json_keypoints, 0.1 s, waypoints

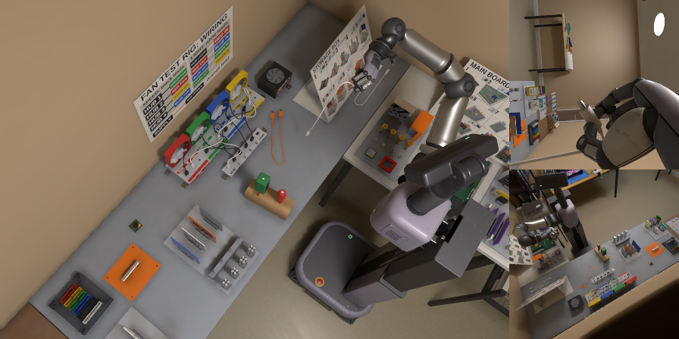R 410 -159 1357, 36 59 -72, -50 78 39, 0, tips 15 33 89, 15 50 91, 5 38 52, -8 37 47. Base. Camera 265 605 2443, 18 -32 -93, -80 -60 5
{"arm": {"points": [367.2, -229.9, 1443.8, 414.9, -166.9, 1352.9, 405.0, -151.4, 1360.7], "thumb": [14.9, 33.4, 88.7], "index": [15.3, 50.4, 90.6], "middle": [5.5, 37.5, 52.4], "ring": [-8.4, 36.6, 47.1]}, "base": [0.0, 0.0, 0.000]}

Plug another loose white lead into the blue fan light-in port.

{"arm": {"points": [367.0, -229.3, 1442.9, 415.0, -166.0, 1352.4, 405.0, -150.5, 1360.2], "thumb": [20.2, 58.9, 69.4], "index": [23.4, 20.9, 61.5], "middle": [5.5, 37.7, 53.3]}, "base": [-0.2, 0.1, 0.000]}
